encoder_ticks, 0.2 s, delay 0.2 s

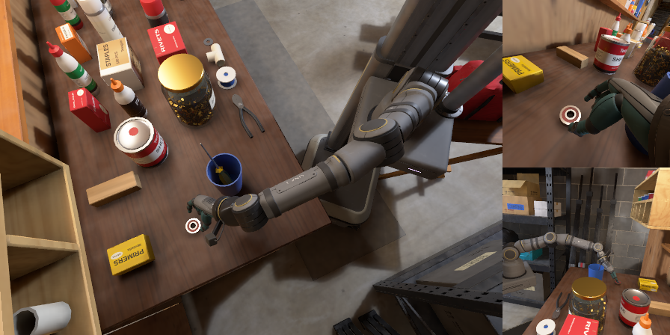R joints 16 68 -45 44 2 47 105, 567 -443 43, 45 -27 -85, -51 -86 0, 33, tips 13 8 105, 13 70 106, 5 36 62. Torso joints 503. Camera 620 -237 743, -32 -16 -93, -36 93 -4
2226,2818,1535,2550,2071,2588,3242,33,13,8,105,13,70,106,5,36,62,503

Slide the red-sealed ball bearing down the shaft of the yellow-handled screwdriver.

2291,2921,1546,2381,2080,2639,3266,36,13,6,105,13,73,106,5,36,63,503
